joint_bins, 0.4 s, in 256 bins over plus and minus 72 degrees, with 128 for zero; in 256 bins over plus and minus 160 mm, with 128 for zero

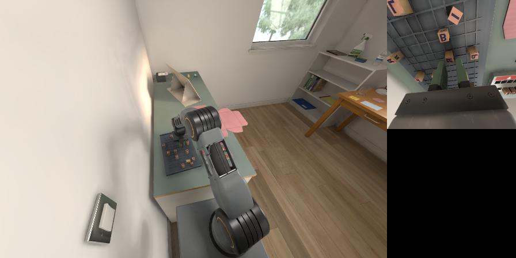R joints -14 49 87 0 44 10, 565 124 55, 0 0 -100, 8 -100 0, 21. Torso joints 517. Base. Head -11 46. Camera 19 151 746, 68 -14 -72, -20 -98 0

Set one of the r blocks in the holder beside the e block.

128 128 128 128 128 127 57 128 128 128 128 128 128
